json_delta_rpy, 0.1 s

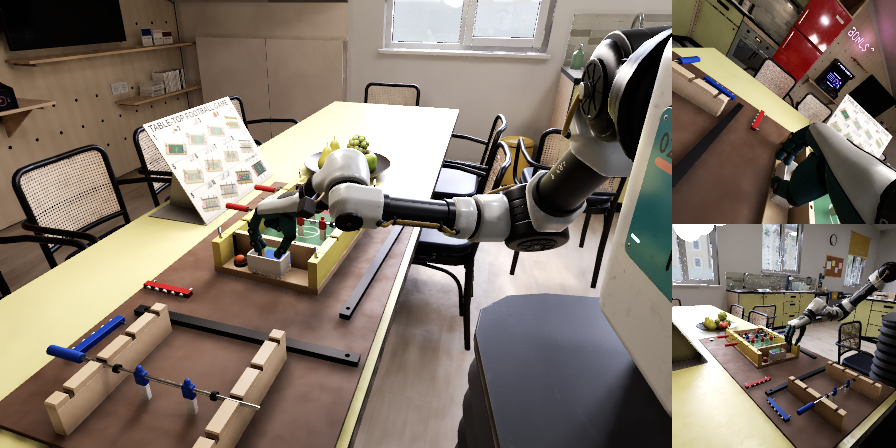R 480 -430 875, 24 -7 -97, 94 -24 25, 23, tips 15 28 124, 24 66 125, 6 66 125, -10 40 66, -21 39 59. Base. Camera 253 268 1286, 13 -89 -45, -99 -14 0

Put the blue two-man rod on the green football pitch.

{"arm": {"position": {"x": 7.5, "y": 18.0, "z": -1.4}, "rotation": {"roll": -1.4, "pitch": 0.6, "yaw": 6.8}, "grip": 0.24}}
